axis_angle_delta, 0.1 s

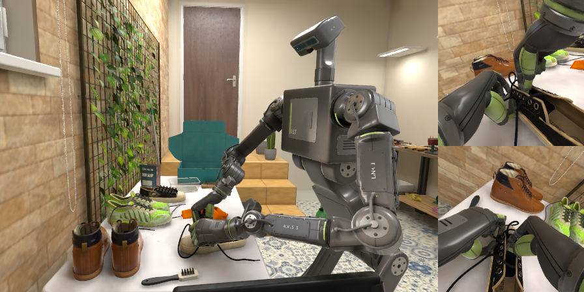R 441 -25 59, 7 26 -96, 97 -25 0, 0, tips 16 39 126, 17 51 125, 6 45 63, -10 43 56, -22 41 51. L 455 4 43, 21 -55 -81, -87 28 -41, 6, tips 17 -32 107, 18 -63 107, 6 -42 73, -10 -40 65, -22 -39 59. Base. Camera 643 811 467, -29 -95 -13, -96 29 2

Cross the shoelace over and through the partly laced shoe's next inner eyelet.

right position: 0.0 0.0 0.1; thumb: 0.0 1.4 -0.4; index: 0.2 -1.1 -0.4; middle: 0.0 0.0 0.0; ring: 0.0 0.0 0.0; little: 0.1 -0.1 0.1
left position: 0.0 0.0 0.0; gripper: 0.7; thumb: 0.0 0.1 0.0; index: 0.0 0.0 0.0; middle: 0.0 -0.1 0.1; ring: 0.0 0.0 0.1; little: 0.0 0.0 0.0
base: 0.0 0.0 0.0
